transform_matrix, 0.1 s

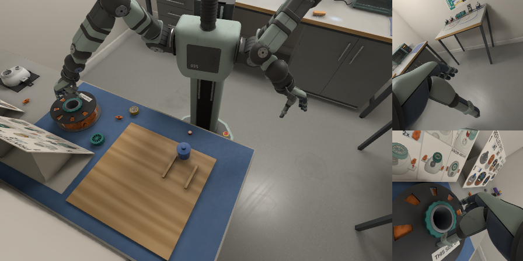R 370 -551 934, 0 0 -100, 25 -97 0, 62, tips 13 -11 103, 13 89 104, 5 37 67, -8 34 61. L 330 378 1041, 25 16 -96, 54 -84 0, 81, tips 13 10 103, 18 -89 104, 3 -89 105, -11 -90 102. Base. Camera 900 116 1631, -57 -10 -82, -20 98 2
right matrix: 0.968 0.249 -0.004 0.370 0.249 -0.969 0.001 -0.551 -0.004 -0.002 -1.000 0.934; gripper: 0.062; thumb: 0.013 -0.011 0.103; index: 0.013 0.089 0.104; middle: 0.005 0.037 0.067; ring: -0.008 0.034 0.061
left matrix: 0.805 0.539 0.248 0.330 0.515 -0.842 0.161 0.378 0.295 -0.002 -0.955 1.041; gripper: 0.081; thumb: 0.013 0.010 0.103; index: 0.018 -0.089 0.104; middle: 0.003 -0.089 0.105; ring: -0.011 -0.090 0.102
base: 0.000 0.000 0.000

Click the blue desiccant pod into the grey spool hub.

right matrix: 0.967 0.253 -0.005 0.371 0.253 -0.967 0.001 -0.549 -0.004 -0.002 -1.000 0.934; gripper: 0.060; thumb: 0.013 -0.008 0.104; index: 0.013 0.088 0.104; middle: 0.005 0.037 0.062; ring: -0.008 0.034 0.056
left matrix: 0.805 0.539 0.248 0.330 0.515 -0.842 0.160 0.378 0.295 -0.001 -0.955 1.041
